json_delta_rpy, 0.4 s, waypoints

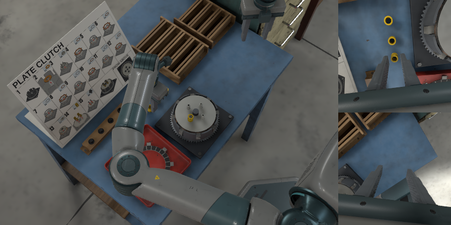R 515 -275 978, 0 0 -100, -70 -72 0, 60. L 672 87 817, 0 0 -100, -100 -1 0, 29. Camera 191 574 2140, 28 -34 -90, -77 -63 0

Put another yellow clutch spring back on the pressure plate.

{"right": {"position": {"x": 0.1, "y": -0.1, "z": -0.1}, "rotation": {"roll": -0.1, "pitch": 0.1, "yaw": 0.0}}, "left": {"position": {"x": 0.3, "y": 0.0, "z": -14.1}}}
